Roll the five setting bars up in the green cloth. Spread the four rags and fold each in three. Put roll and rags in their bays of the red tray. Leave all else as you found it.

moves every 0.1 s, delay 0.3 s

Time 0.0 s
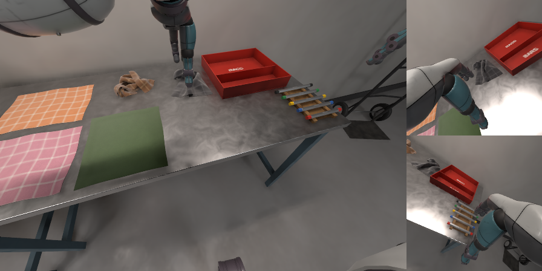C552 R627547337500600500476500597119t521486652i530630654m506630655e640449208 L487553353500600500524500403119t522514652i530370654m506370654e383513292 E487552

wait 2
R500501500 L500501500
Re501495503 Le500498499
Re502491504 L500501500e500495499
Re503489505 Le500493498
Re503489506 Le499494498
Re503487507 Le499493498
Re504485508 L500501500e500492498
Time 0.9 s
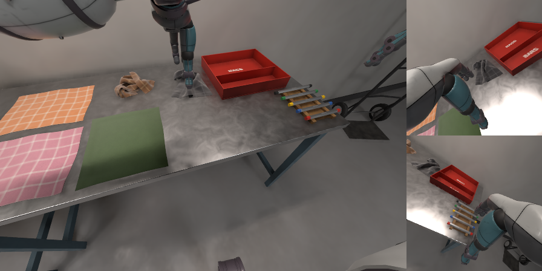C552 R627549338500600500476499597119t521486652i530630654m506630655e640450209 L486554354500600501524501403119t522514652i530370654m506370654e383513292 E487552

Re504484509 Le500490498
R500501500e504483510 Le500490498
Re504482510 Le499490498
Re504481511 Le500489497
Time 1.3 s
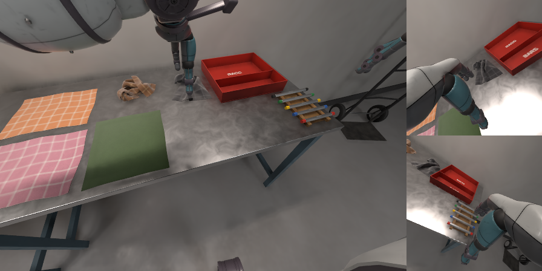C552 R626555339500600500477500597119t521486652i530630654m506630655e641451213 L486561355500600501524501403119t522514652i530370654m506370654e383517293 E487552

Re504481512 Le500489497
Re503481512 Le500488497
Re503482512 Le500489498
Re503482512 Le500489498
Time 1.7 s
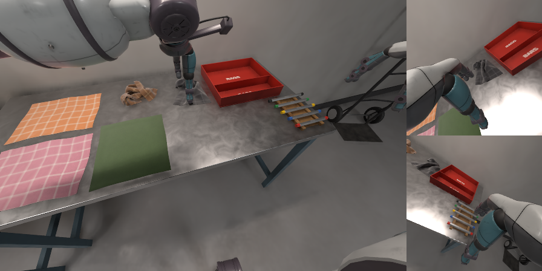C552 R626564341500600500477500597119t521486652i530630654m506630655e642452219 L486570357500600500524500403119t522514652i530370654m506370654e382521294 E487552

Re503482513 Le500489498
R500500500e503482513 Le501488497
R500500499e503482514 Le501487497
R500499499e502483513 L500499499e501487497
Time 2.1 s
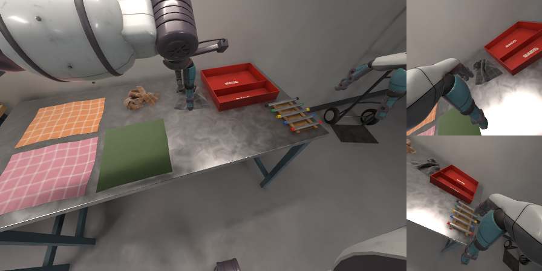C552 R625574343500600500477500597119t521486652i530630654m506630655e643454226 L485579359500600500524500403119t522514652i530370654m506370654e382525295 E487552

Re502486512 Le501490497
Re501489510 Le501492498
Re501491508 L500499500e501493498
R500499500e500493506 Le501494499
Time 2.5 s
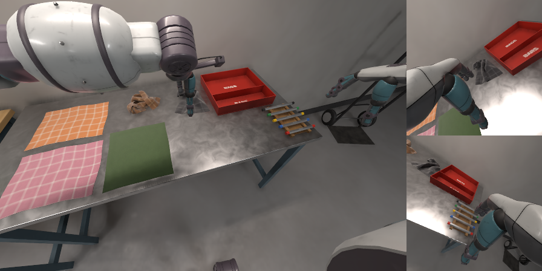C552 R625583346500600500477500597119t521486652i530630654m506630655e644456234 L484588362500600500524500403119t522514652i530370654m506370654e381529297 E487552

Re500495503
Re500497502
hold
hold
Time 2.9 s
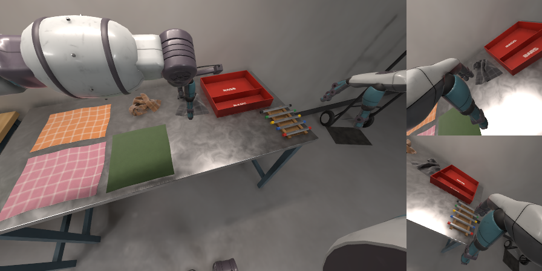C552 R624588347500600500477500597119t521486652i530630654m506630655e644457240 L484593363500600500524501403119t522514652i530370654m506370654e381531298 E487552

hold
hold
E504501
R500499500 E523503
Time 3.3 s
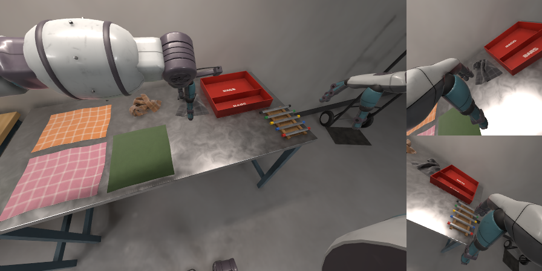C552 R624589347500600500477500597119t521486652i530630654m506630655e644457241 L484595364500600500524500403119t522514652i530370654m506370654e381532298 E487552

E554508
E588512
E610516
E614517
E599514
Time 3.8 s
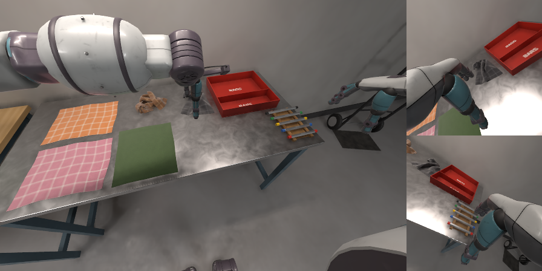C552 R633589338500600500484500599119t521486652i530630654m506630655e645457230 L494594365500600501516501401119t522514652i530370654m506370654e387531307 E491553

E567510
hold
hold
hold
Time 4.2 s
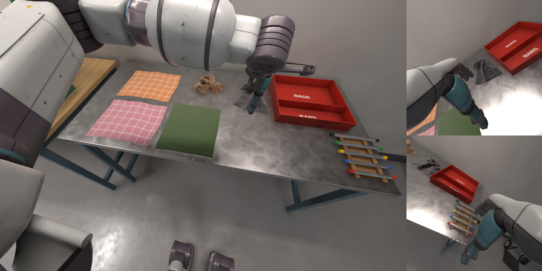C556 R667587270500600500529500596119t521486652i530630654m506630655e630456168 L554593355500600501472501404119t522514652i530370654m506370654e432530350 E517556

hold
hold
hold
Rt500501500i500499500m500499500 L494500501t500499500i500501500m500501500
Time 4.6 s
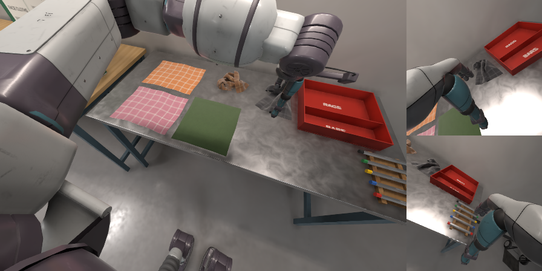C557 R670587250500600500541500591119t521486652i530630654m506630655e621456153 L569592348500600501460501408119t522514652i530370654m506370654e447530358 E524557

Rt500504501i500496501m500496500 L487500503t500496501i500504501m500505500
Rt500507501i500493501m500492500 L480501505t500493501i500507501m500508500
Rt500510501i500491501m500490500 L477501506t500491501i500509501m500510500
Rt500511500i500490500m500489500 L474501506t500489500i500510500m500511500
Rt500511500i500490500m500489500 L472501507t500489500i500510500m500511500e470498497
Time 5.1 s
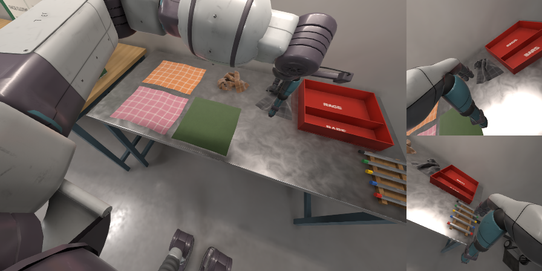C557 R670587250500600500541500591118t521489652i530627654m506628654e621456152 L565593349500600501460501408118t522511652i530373654m506373654e445530358 E524557

Rt500511500i500490500m500489500 L469502508t499489500i500510500m500511500e466498496
Rt500511500i500489500m500489500 L466501508t499489500i500511500m500511500e462499495
Rt500511500i500489500m500489500e499501501 L463502508t500489500i500511500m500511500e460502493
Rt500511500i500490500m500489500 L462501510t500489500i500511500m500511500e457501491
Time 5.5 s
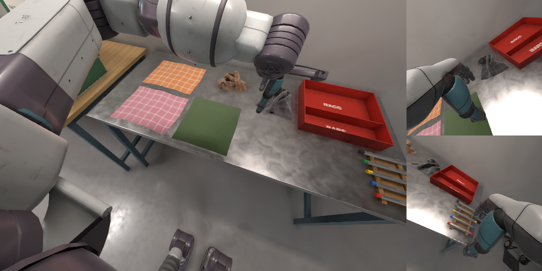C557 R670587250500600500541500591092t522502653i530614655m506614654e621456152 L554593351500600501460501408092t522498653i530386655m506386654e433531357 E524557

Rt500511500i500490500m500488500 L460501510t500490500i500510500m500511500e456501488
Rt500510500i500489500m500488500 L458503510t500491500i500505500m500505500e452502486
Rt500509500i500489500m500488500 L457502511t500498500i500505500m500505500e452502483
Rt500509500i500489500m500489500 L455503510t500498500i500504500e451503480
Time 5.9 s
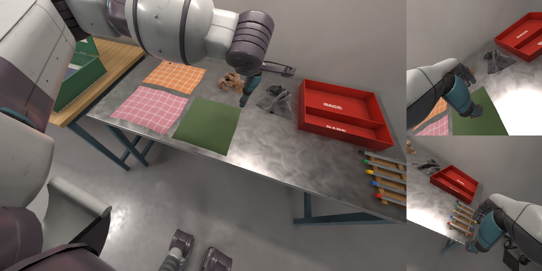C557 R670586250500600500541500591068t522514653i530602655m506602655e621456152 L541593354501600501460501408068t521487653i530398655m506398654e416531354 E524557

Rt500509500m500494500 L455500511t500501500i500501500m500501500e450501477
Rt500509500i500494500m500495500 L454503511t500493499i500505499m500502499e451503475
Rt500501499i500496499m500498499 L453502511t500499500i500501500m500501500e452503472
Rt501510498i500489498m500494499 L453502511t500498500i500502500e452503469
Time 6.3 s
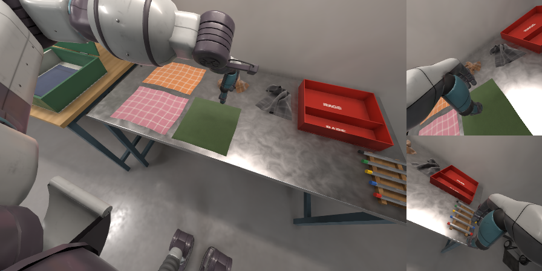C557 R670587250500600500541500591043t522525653i530589655m506588655e621456153 L523595359500600501460501408054t521480653i530405655m506405654e396532347 E524557

Rt500501500i500498500m500498500 L453502512i500498500e455503467
Rt500502501 L454503511i500499500e457503466
Rt500503500i500499500m500499500e499501500 L454503511e460504464
Rt501515496i500490497m500495498 L455501511e461502463
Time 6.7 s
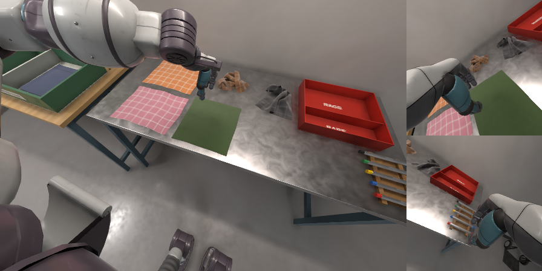C557 R670587250500600500541500591025t522535652i530579654m506581654e621456152 L501596364500600501460501408050t521477653i530408655m506407654e376533335 E524557

Rt499500500i500501500m500501500e500498501 L455501511
Rt499496501m500502501 L456502511
L458502511
Rt500496501 L460503510499500500500
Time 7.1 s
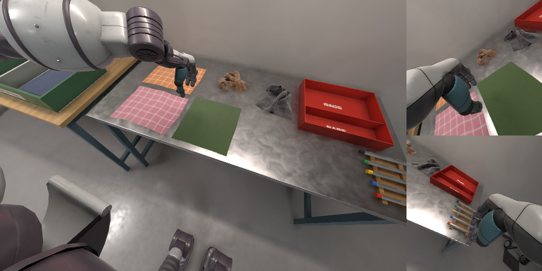C557 R670587250500600500541500591013t522542651i530574653m506578653e621456152 L481596368500600501460501408050t521477653i530407655m506407654e359534320 E524557

L462502509
L463502509
L465501508
L468501508
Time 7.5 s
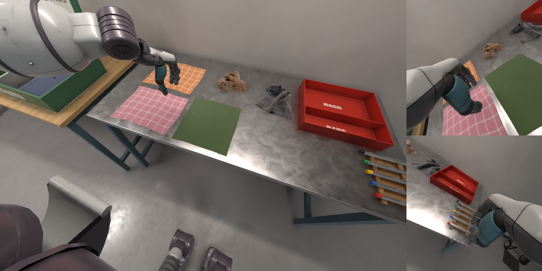C557 R670587250500600500541500591026t521535653i530581654m506581655e621456152 L464597372500600500460500408050t521477653i530407655m506407654e347536305 E524557

L471501508
L474502507
L477501506
L480501505
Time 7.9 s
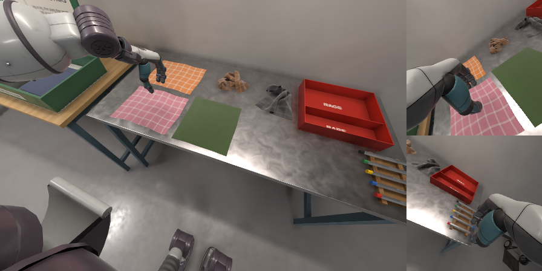C557 R670587250500600500541500591026t521535653i530581654m506581655e621456152 L450598376500600500460500408050t521477653i530407655m506407654e340537293 E524557

L485501504
L489501502
L493500501
hold
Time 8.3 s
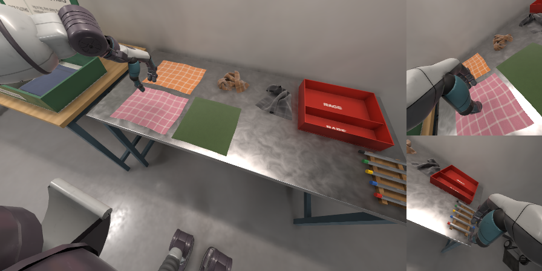C557 R670587250500600500541500591026t521535653i530581654m506581655e621456152 L440598378500600500460500408050t521477653i530407655m506407654e337537286 E524557

hold
hold
R500500501
R499501503501499500500e502501501
R499501506502498500500e504504501
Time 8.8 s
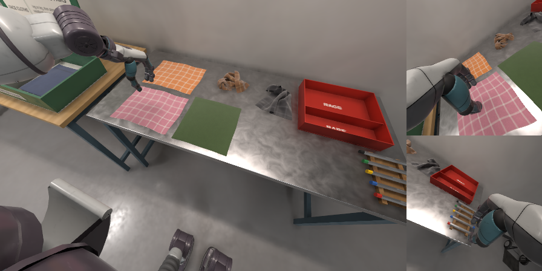C557 R670587250500600500541500591026t521535653i530581654m506581655e621456152 L438598378500600500460500408050t521477653i530407655m506407654e336537284 E524557

R498502511502498500500e507506501
R497504516503497500500e510509502
R496504521505496500500e512512503
R496505525506496500500
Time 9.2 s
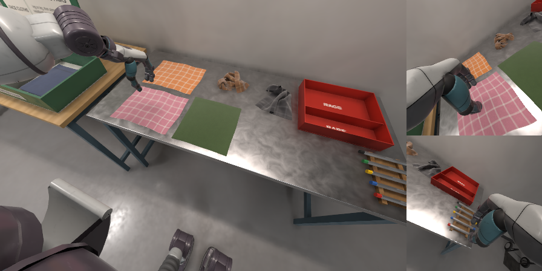C557 R670587251500600502539498592026t521535653i530581654m506581655e622456153 L438599378500600500460500408050t521477653i530407655m506407654e336537284 E524557

R494505529506495500500
R494505532507495499500
R494505535508495499500
R494505537509495499500
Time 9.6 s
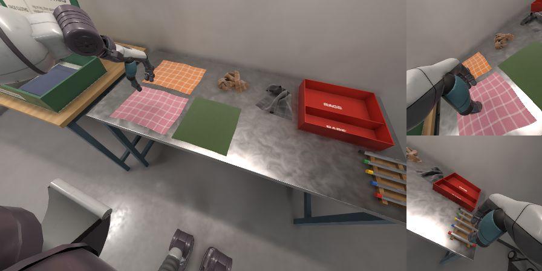C557 R668588260500600507535493594026t521535653i530581654m506581655e626460154 L438598378500600500460500408050t521477653i530407655m506407654e336537284 E524557

R494506538510496499500
R495506538511497498500e524534502
R496505538510498498500e524538500
R497505536510499498500
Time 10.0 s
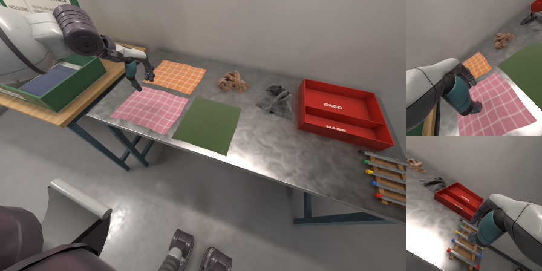C557 R666591276500598519527482595026t521535653i530581654m506581655e635469157 L438598378500600500460500408050t521477653i530407655m506407654e336537284 E524557

R499506535509500498500e522543500
R501506533509501497500e521545500
R502507530508503497500e519547499
R504507527507504498500e517550497
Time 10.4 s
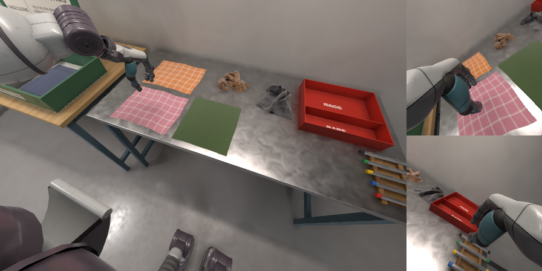C557 R664593293502595533524468592026t521535653i530581654m506581655e644483159 L438598378500600500460500408050t521477653i530407655m506407654e336537284 E524557

R507509523505505498500e515551497
R509508519504506498500e512552494
R510510514502507498500e510554494
R512510509500507498500e507553493
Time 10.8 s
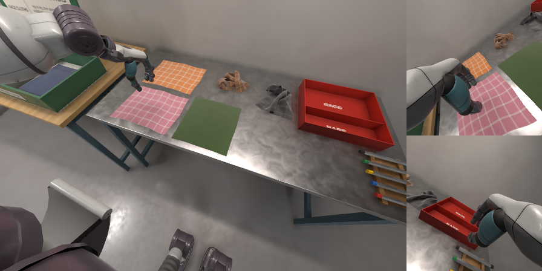C557 R665595305506591541526459587026t521535653i530581654m506581655e652500160 L438598378500600500460500408050t521477653i530407655m506407654e336537284 E524557

R514510504498507497500e504552492
R515512498496507498500e501552491
R515511493495507498500e498550491
R515511488493506499500e496547489
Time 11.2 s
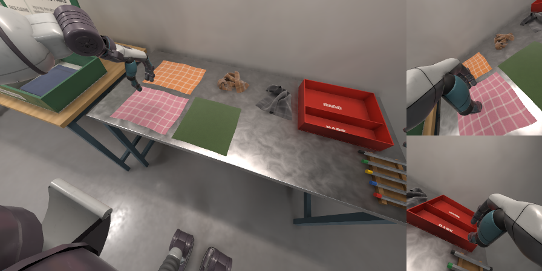C557 R670600311513590541533457584026t521535653i530581654m506581655e656521158 L438599378500600500460500408050t521477653i530407655m506407654e336537284 E524557

R514512482491505500500e493545487
R513515476490504501500e490544485
R510513473490502502500e489538485
R508514470490501503500e488533485
